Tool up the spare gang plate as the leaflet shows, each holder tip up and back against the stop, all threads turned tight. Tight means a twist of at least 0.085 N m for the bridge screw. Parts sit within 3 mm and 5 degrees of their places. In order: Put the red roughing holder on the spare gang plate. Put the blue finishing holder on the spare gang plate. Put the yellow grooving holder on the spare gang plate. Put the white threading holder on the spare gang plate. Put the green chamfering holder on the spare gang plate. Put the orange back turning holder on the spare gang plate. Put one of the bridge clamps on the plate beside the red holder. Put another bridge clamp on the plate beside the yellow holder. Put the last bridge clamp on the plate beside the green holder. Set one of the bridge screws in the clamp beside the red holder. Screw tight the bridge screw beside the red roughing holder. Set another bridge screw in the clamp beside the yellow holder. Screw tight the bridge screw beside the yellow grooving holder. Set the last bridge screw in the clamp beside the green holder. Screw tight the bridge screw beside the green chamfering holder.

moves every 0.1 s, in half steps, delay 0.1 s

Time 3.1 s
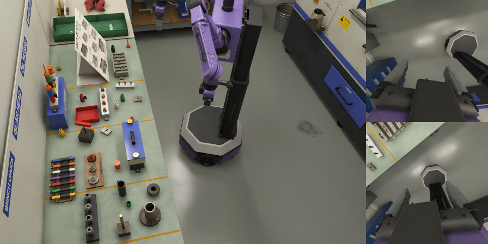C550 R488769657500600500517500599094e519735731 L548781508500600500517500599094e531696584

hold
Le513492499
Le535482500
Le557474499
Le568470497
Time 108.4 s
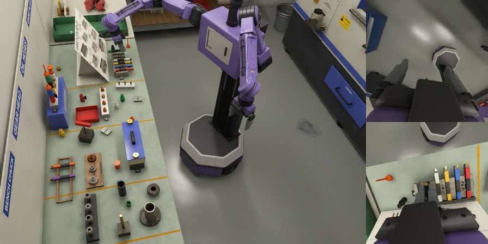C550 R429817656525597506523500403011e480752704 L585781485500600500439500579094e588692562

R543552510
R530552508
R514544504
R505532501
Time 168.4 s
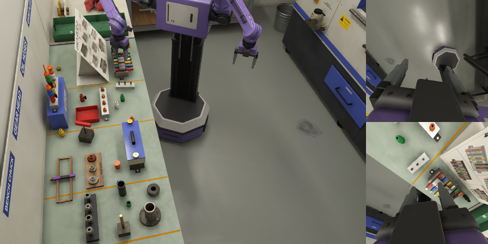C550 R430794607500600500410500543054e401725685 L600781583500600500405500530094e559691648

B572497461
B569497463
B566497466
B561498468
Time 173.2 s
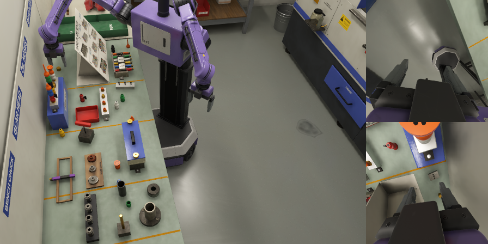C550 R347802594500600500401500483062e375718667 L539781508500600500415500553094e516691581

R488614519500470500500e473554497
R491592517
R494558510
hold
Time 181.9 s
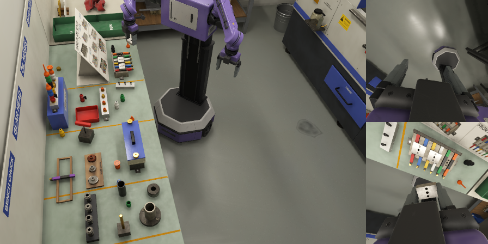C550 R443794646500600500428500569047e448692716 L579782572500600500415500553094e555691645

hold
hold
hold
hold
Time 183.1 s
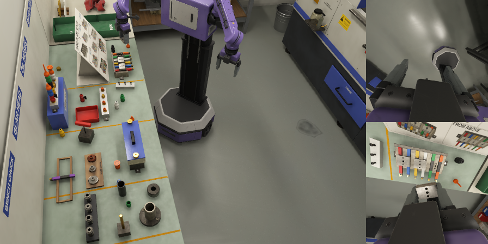C550 R431798654500600500448500585047e446692719 L578781573500600500415500553094e555691645

R460596523501550502500
R476592514501534502500
R489576509
R496548505
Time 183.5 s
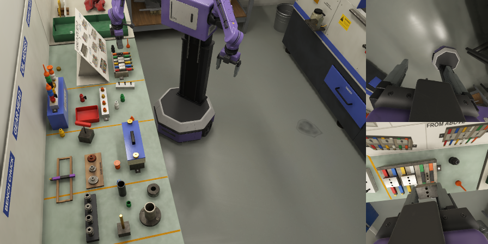C550 R423812658500600500474500597047e443695711 L579781572500600500415500553094e555691645

R501524502
hold
hold
hold
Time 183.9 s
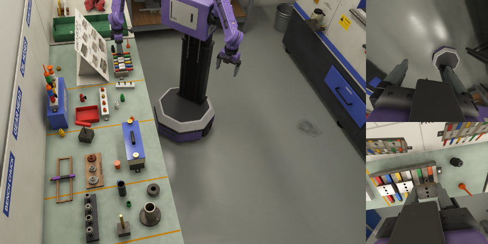C550 R422818658500600500477500597047e441697707 L578781572500600500415500553094e555691645

hold
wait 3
R497514499499500498500
R495530499
R496538500
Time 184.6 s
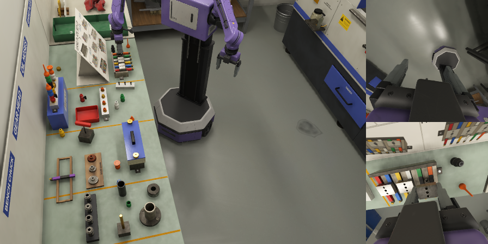C550 R422819658500600500477500597047e441697707 L579781573500600500415500553094e555691645

R497534499
R500526500
R500520500
R500518500
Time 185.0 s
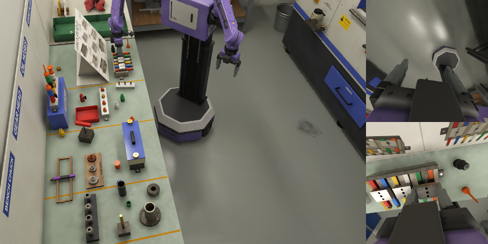C550 R422825658501600500477500597047e439700703 L578781572500600500415500553094e555691645

R500516500
hold
R501506502
hold
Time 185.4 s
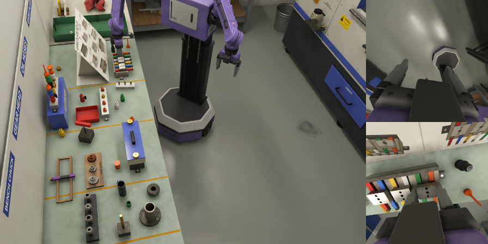C550 R422827658501600500477500597047e438702701 L578781572500600500415500553094e555691645

hold
hold
R501500502500500500510
R501500502500500500507
hold
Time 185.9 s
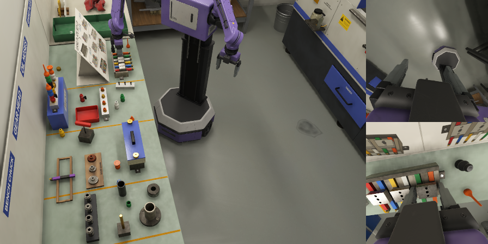C550 R422827658501600500477500597057e438702701 L579781572500600500415500553094e555691645

hold
hold
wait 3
R500466500
R501430497500498500500
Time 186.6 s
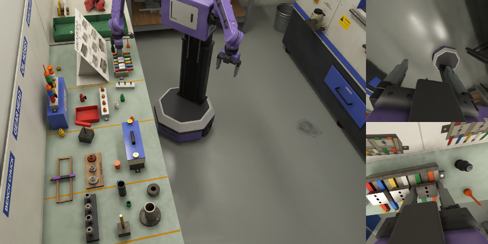C550 R422827658500600500477500597054e438702701 L579781572500600500415500553094e555691645

R502392492500490500500e522458573
R503374485500478500500
R504376467500452500500
R505386449500428500500
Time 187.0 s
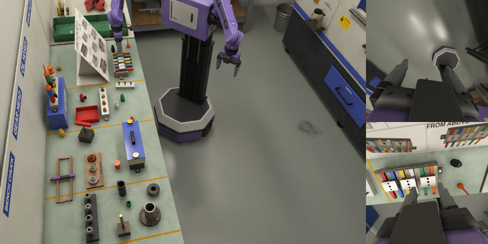C550 R422811657500600499470501595054e441696710 L579781573500600500415500553094e555691645

R506408423502412499500
R509428400502404499500
R511452380500404500500
R514470365500406500500
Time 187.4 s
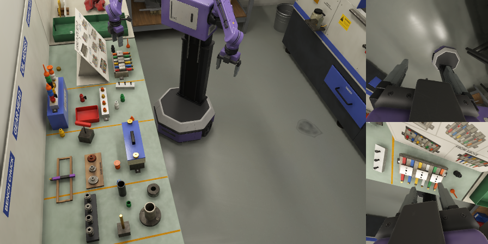C550 R423797645500600500430500572054e439696715 L579781573500600500415500553094e555691645

R514486357500410500500e468560405
R516496354500410500500
R515508355497410499500
R515522359497408499500
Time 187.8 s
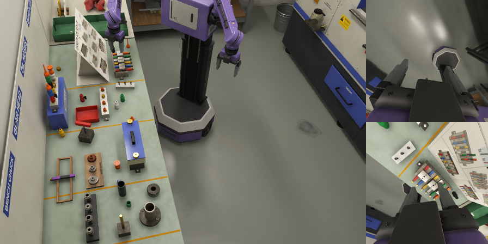C550 R425794622500600501404500529054e434705701 L579781572500600500415500553094e555691645

R513542372497404499500
R512562389497402499500
R509588412497402499500
R508604435497408499500
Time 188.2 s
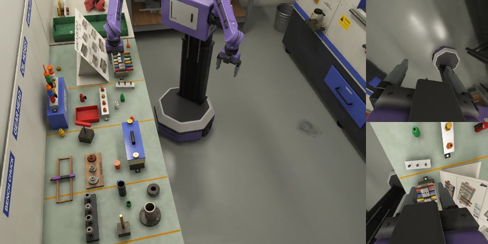C550 R427800602501600501403501477054e434719684 L579781572500600500415500553094e555691645

R505608460498434501500
R503596477497462502500e495564471
R501566490
hold
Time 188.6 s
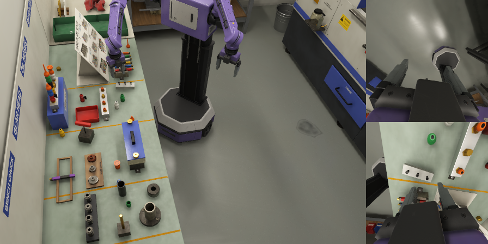C550 R428816596500600501417501445054e434732675 L578781572500600500415500553094e555691645

hold
R500504500500500500500
hold
hold
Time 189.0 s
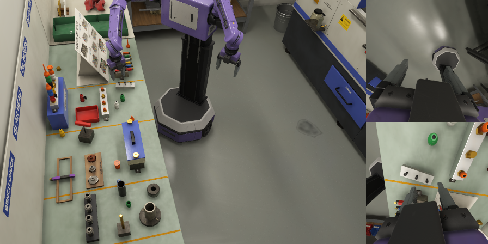C550 R428819595500600500417500444054e433735674 L579781573500600500415500553094e555691645

hold
R501500502500500500470
hold
hold
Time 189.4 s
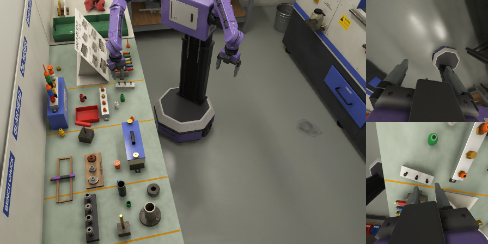C550 R428819595500600500417500444026e433735674 L579781572500600500415500553094e555691645

hold
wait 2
R500526500
R500550500
R500566500
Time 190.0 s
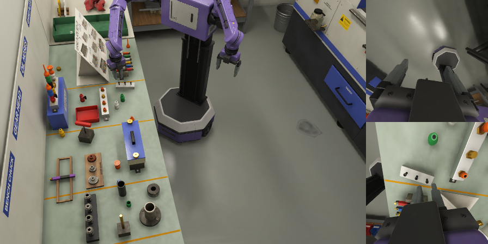C550 R428821595500600500417500444024e433735674 L579781573500600500415500553094e555691645

R499564498
R499544498
hold
hold
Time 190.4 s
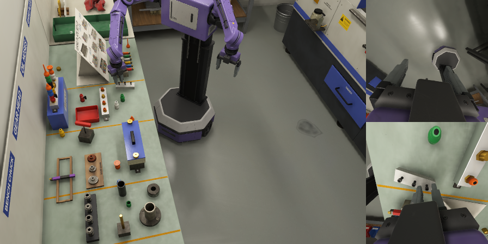C550 R428830595500600500417500444024e433740672 L578781572500600500415500553094e555691645

hold
R501500502
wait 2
R500500500500500500476
hold
